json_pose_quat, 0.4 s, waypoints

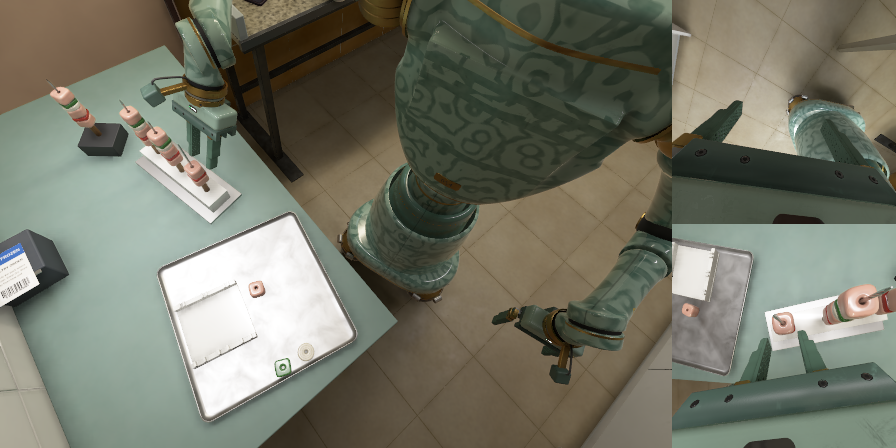R 419 -432 888, 43 -4 -90, -8 -100 1, 38. L 305 323 674, 0 0 -100, 0 -100 0, 110. Base. Camera 606 -28 1413, -37 -19 -91, -54 84 5
{"right": {"position": [0.419, -0.432, 0.888], "rotation": [0.011, 0.974, -0.038, 0.223], "gripper": 0.038}, "left": {"position": [0.305, 0.323, 0.674], "rotation": [0.000, -1.000, 0.000, 0.000], "gripper": 0.110}, "base": [0.000, 0.000, 0.000]}

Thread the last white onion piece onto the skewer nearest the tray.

{"right": {"position": [0.435, -0.357, 0.891], "rotation": [-0.012, 0.973, 0.051, 0.223]}}
